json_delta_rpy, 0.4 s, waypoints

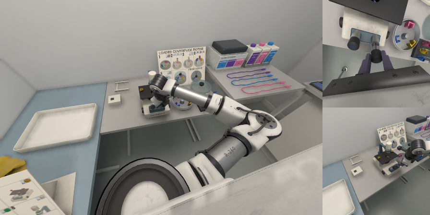R 667 -167 942, 29 -19 -94, 35 -89 28, 29. Base. Head -17 50. Camera 243 -23 1451, 61 -19 -77, -30 -95 0

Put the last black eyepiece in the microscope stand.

{"arm": {"position": {"x": 2.2, "y": 0.1, "z": -2.8}, "rotation": {"roll": -0.2, "pitch": -0.3, "yaw": -0.2}, "grip": 0.00}, "head": {"pan": 0.1, "tilt": 0.0}}
